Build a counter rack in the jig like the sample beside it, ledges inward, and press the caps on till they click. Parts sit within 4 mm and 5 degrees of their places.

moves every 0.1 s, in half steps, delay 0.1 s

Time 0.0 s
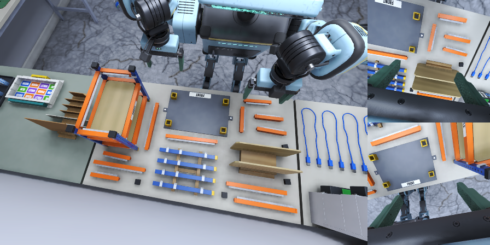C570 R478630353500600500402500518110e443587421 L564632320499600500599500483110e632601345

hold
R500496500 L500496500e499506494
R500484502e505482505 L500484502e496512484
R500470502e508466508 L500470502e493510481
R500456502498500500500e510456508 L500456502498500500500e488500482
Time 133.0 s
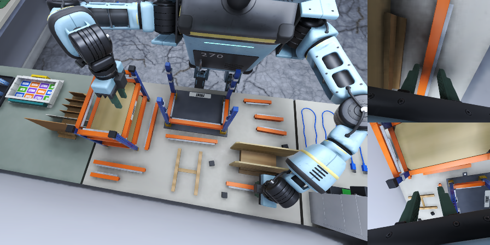C570 R441629318496598481516520597036e397599386 L573704244500600500484500401036e619614297

hold
hold
hold
L500500500500500498464
hold
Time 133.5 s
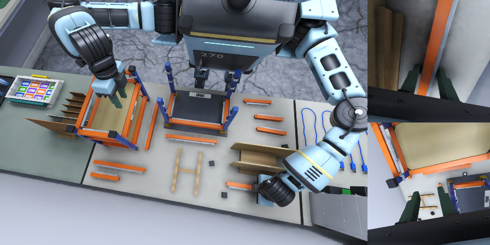C570 R441629318496598480516520597036e397599386 L573707244500600500484500401036e618617296

hold
hold
L500494500
L500464500
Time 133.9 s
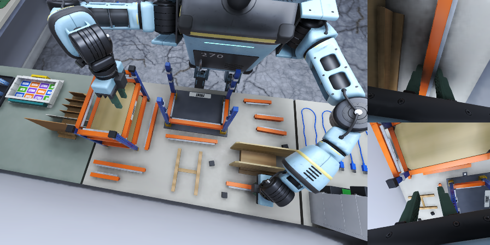C570 R441629318496598480516520597036e397599386 L573707244501600500484500401025e618617296

L500426498
L500390498
L500372502
L499364502
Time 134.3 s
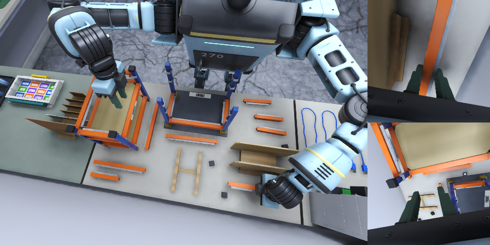C570 R441629318496598481516520597036e397599386 L573693244500600499484499401025e621609297

L498364500
L498364500e504434516
L500364500e498434519
L500362500
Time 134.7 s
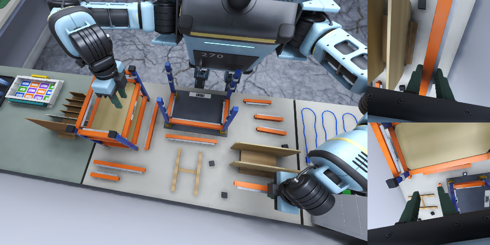C570 R441629318496598481516520597036e397599386 L572663245500600500484500401025e623594300

L498366500
L498388500
L498416500
L500454500
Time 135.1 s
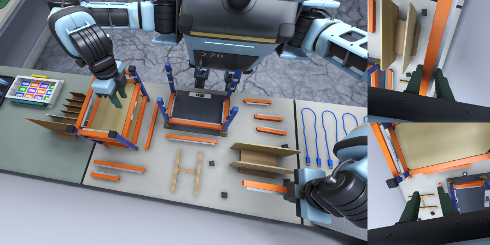C570 R441629318496598480516520597036e397599387 L572635245500600500484500401025e621583304

hold
hold
hold
hold
hold
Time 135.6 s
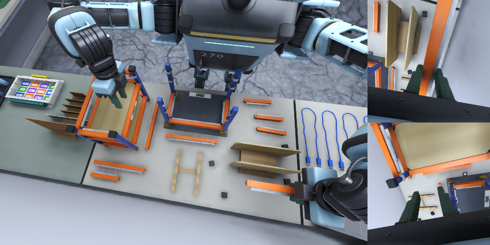C570 R441629318496598480516520597036e397599387 L572630245500600500484500401025e620581305

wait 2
B497499500
L500500500 B488496500
B476491500
B464486501
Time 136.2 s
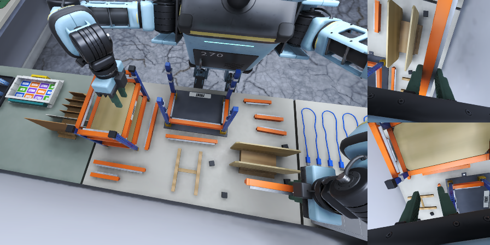C570 R440630320496598481516519597036e397599389 L572631247500600500484500401025e620581307

B454482501
L498496507498500500500 B447480501
B443478501
B441478501
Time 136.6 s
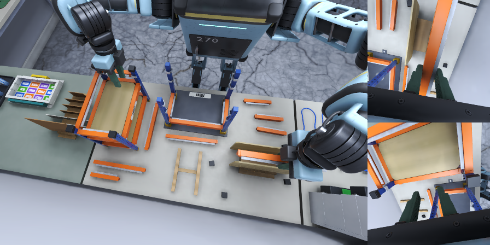C570 R436629342496598481516520597036e393599408 L568630270500600500484500401025e617581326

B443478501
B447480501
B456483501
B465487500
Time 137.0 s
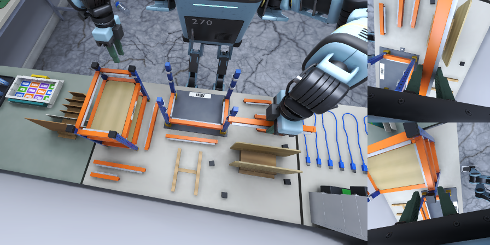C570 R432629369496598480516520597036e388599433 L563629296500600499485499401025e612581353

B476491500
B489496500
hold
hold
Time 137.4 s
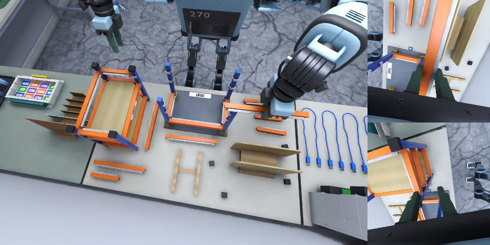C570 R430629378496598480516520597036e386599445 L562629305500600499485499401025e610581364

hold
hold
hold
hold
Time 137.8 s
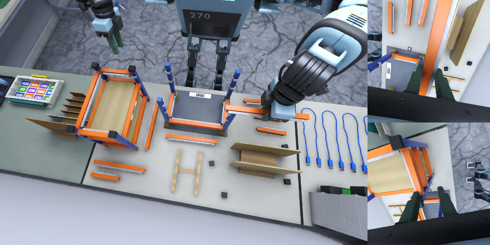C570 R430629376496598480516520597036e386599444 L562630304500600500485500401025e610581364

hold
hold
hold
L478500528500498500500
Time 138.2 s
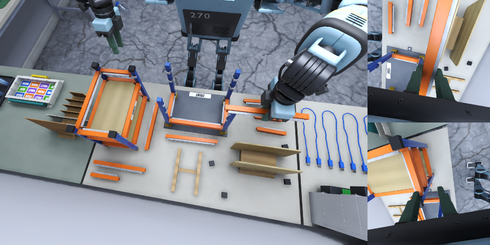C570 R430629376496598481516520597036e386599445 L562630304500600500485500401025e610581364

L456500556500496500500
L435500581500494500500
L426502596500494500500
L421502601500494500500
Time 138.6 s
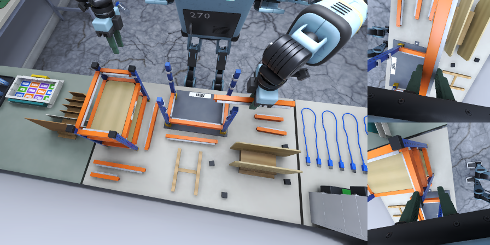C570 R430629377496598480516520597036e386599445 L552630317500600499488499401025e611578366

L420502602500492502500
L420502602502492501500
L421502601502494501500e459468510
L420502602500494502500
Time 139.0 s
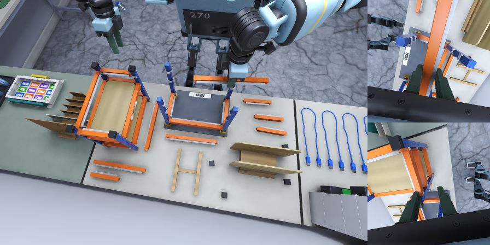C570 R430629377496598481516520597036e386599445 L535631339500600499494499400025e607573368

L423502599500492500500
L436502583502494500500e443456526
L451500561500496502500e447442544
L475500533e467458535
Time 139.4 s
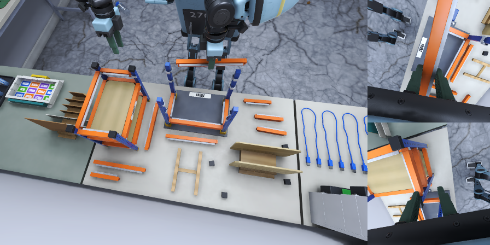C570 R430629377496598481516520597036e386599445 L519631358500600499498499400025e595564372

L492498510
L500498498
hold
hold
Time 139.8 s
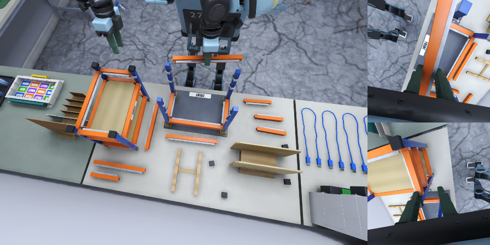C570 R430629376496598480516520597036e386599445 L517632361499600499499499400025e591559376

hold
L500498500
L500498500
hold
L500498500
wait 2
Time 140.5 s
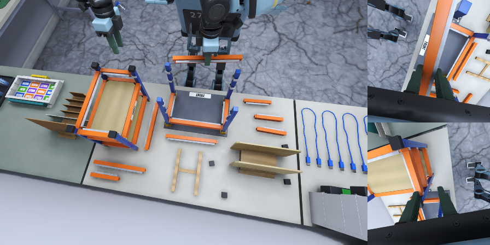C570 R430629377496598480516520597036e386599445 L517631361499600499499499400025e591559376

L502528500502500500500
L501560498501500498500e484508494
L501592498e468504497
L500612500e456504498
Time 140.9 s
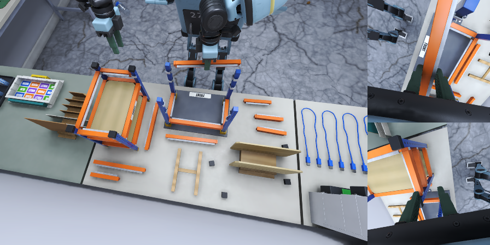C570 R430629377496598481516520597036e386599445 L517640361500600500499500400025e590560375

L500626502e445512495
L500628502e435520493
L502626501e428528493
L502620500e426536491
